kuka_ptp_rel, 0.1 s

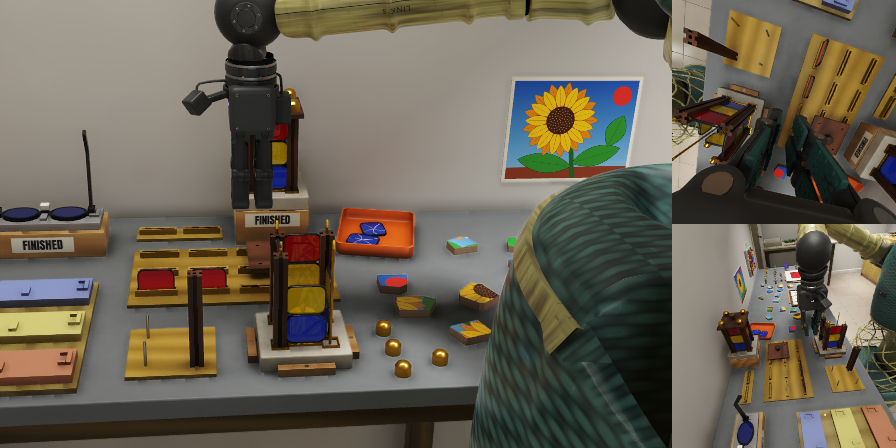R joints 117 -1 77 83 120 82 -10, 662 280 974, -1 0 -100, 100 -4 -1, 17. Torso joints 481. Base. Camera -481 383 1426, 90 -17 -40, -17 -98 3

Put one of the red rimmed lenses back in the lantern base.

PTP_REL {A1 -1.33, A2 -0.98, A3 -0.79, A4 -1.59, A5 -0.78, A6 -0.66, A7 -0.71}
